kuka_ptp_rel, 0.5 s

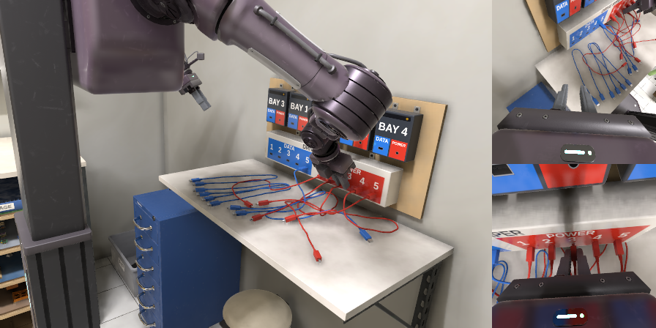R joints 47 39 -75 89 -27 -49 98, 602 -145 93, 63 0 -78, 1 -100 0, 11. L joints 57 98 -75 115 -38 14 65, 448 358 241, 44 -43 -79, -70 -71 0, 23. Torso joints 860. Base. Camera -198 -738 453, 58 75 -31, 80 -59 5

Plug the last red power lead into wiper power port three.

R: PTP_REL {A1 -0.17, A2 -0.22, A3 0.25, A4 -0.25, A5 -0.04, A6 -0.01, A7 -0.21}
R: GRIP(0.0)
L: PTP_REL {A1 0.02, A2 -0.41, A3 0.08, A4 -0.38, A5 -0.23, A6 -0.02, A7 -0.02}
SET_base({forward -0.4, left -0.1, turn_left -0.04})
